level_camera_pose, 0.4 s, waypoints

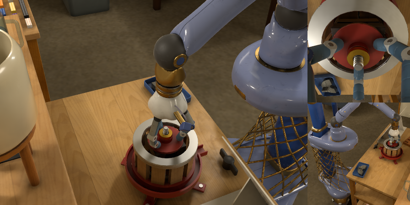R 48 671 612, 0 100 0, -99 0 11, 53, tips 0 -35 146, 29 17 146, -30 17 146. Base. Camera 843, 2 68 74, 100 -3 0
R512668403500600500401500511053t500500500i500500500m500500500 B500500500

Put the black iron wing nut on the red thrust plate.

R513663403500600500401500510054t500499501i501501500m500500501
